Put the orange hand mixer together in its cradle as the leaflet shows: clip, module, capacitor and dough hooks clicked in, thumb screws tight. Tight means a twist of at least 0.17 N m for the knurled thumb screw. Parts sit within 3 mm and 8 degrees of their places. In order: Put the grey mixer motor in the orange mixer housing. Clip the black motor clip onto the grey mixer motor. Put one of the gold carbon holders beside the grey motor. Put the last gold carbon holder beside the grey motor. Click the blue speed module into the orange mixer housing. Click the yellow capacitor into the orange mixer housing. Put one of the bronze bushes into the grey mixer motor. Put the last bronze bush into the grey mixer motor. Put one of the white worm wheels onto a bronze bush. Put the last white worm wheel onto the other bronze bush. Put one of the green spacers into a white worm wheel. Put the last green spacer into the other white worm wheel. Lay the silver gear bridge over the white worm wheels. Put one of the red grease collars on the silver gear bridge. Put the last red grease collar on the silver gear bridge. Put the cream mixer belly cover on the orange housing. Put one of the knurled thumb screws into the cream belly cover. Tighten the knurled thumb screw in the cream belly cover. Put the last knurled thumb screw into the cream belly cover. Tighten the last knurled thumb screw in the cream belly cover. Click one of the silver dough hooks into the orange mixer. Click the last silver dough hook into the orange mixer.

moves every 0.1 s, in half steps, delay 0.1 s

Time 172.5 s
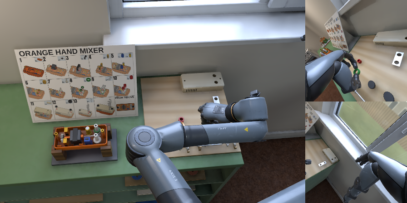C558 R629650394500600501460499592096t517487622i529606623m506607625r482607621e698663346 L559725371502600500592499460006t517469607i525438609m506455564r486458557e498673324

L464474465497462497500e482442486
L461474465497462497500e483446483
L461474465497462497500e481444479
L469478474499472498500e487454482
L480486483499484498500e490468485
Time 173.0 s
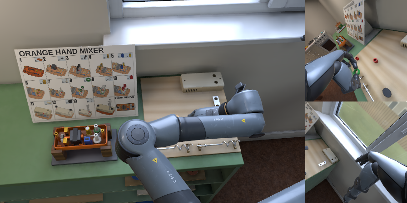C558 R629650394500600501460499592096t517487622i529606623m506607625r482607621e698663346 L549719363504600500600496495006t517469607i525438609m506455563r486457557e493657320

L485492489499488498500t502495498i500505498e494478490
L486494491499490498500t502497499i500503499e494482490
L486494491500490500500t502498499m500500502r500501501e495484491
L495496488497494500500t501498499m500501503r500501502e516434491
L497498487496496501500r500501502e548364482
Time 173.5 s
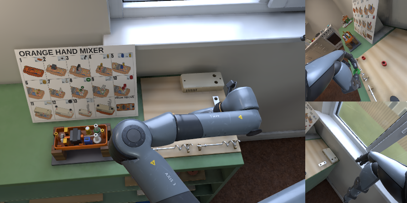C558 R629650394500600501460499592096t517487622i529606623m506607625r482607621e698663346 L544716359505600501600495507006t518469607i525438609m506455564r486457557e490651317

L481488487500488500500m500500502r500501502e563336460
L453472480503474497500t501496499e525384441
L430464469503466495500i500504498m500500499r500500499e485434428
L409468463500466494500e459466424
L397472468500470494500m500500498e446486420
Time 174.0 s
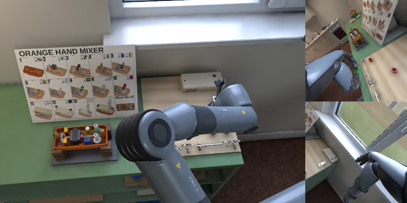C558 R630651394500600501460499592096t517487622i529606623m506607625r482607621e698663346 L536712354506600502597493524006t518469607i525438609m506456566r487459559e497621305

L395476475499480496500t501495498i500505498r500499499e440504420
L393478482499490496500m500499499r500499499e444514419
L391484492500500497500t501494498i500506497e451520423
L388488497500508497500m500500499r500500499e455524428
L388492503500518497500m500500499e460528434
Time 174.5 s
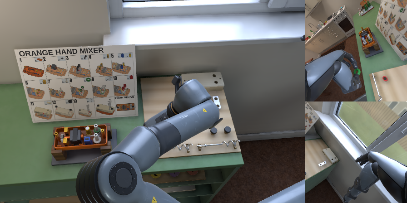C558 R629650394500600501460499592096t517487622i529606623m506607625r482607621e698663346 L507705348512599504592488538006t518469607i525438609m506455564r486457557e483622283

L389496507500526497500e466532437
L394496510502532499500e474532443
L399496512502536499500e479528446
L406498511502538499500
L412502509500538497500
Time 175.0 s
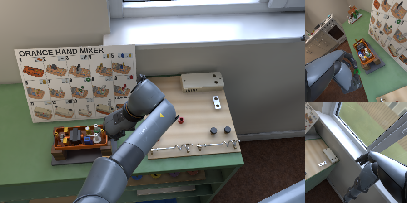C558 R629650394500600501460499592096t517487622i529606623m506607625r482607621e698663346 L479704350517599501597483515006t518469607i525438609m506455563r486457557e474630267

L422510508499538498500
L433520508500538500500
L448536508500536500500
L463550506500534500500
L480550504500526500500
